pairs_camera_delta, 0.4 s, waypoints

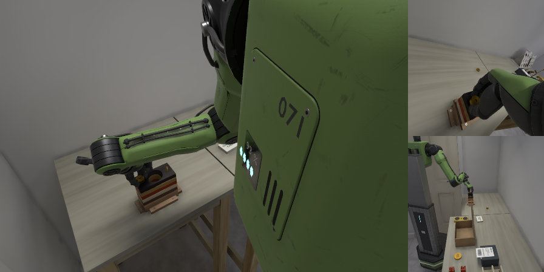R -193 129 749, 1 78 63, 26 -61 75, 19, tips 15 29 124, 24 63 124, 6 64 124, -10 43 56. Base. Camera 686, -2 -78 -62

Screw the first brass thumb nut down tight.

position x=+0 y=-1 z=+2 rotation rx=-0.3 ry=-2.5 rz=-2.2 grip=+9 thumb thumb_x=+1 thumb_y=-5 thumb_z=-1 index index_x=-1 index_y=+6 index_z=+0 middle middle_x=+0 middle_y=+6 middle_z=+0 ring ring_x=+0 ring_y=+0 ring_z=+1 | base forward=+0 left=+0 turn_left=+0.0
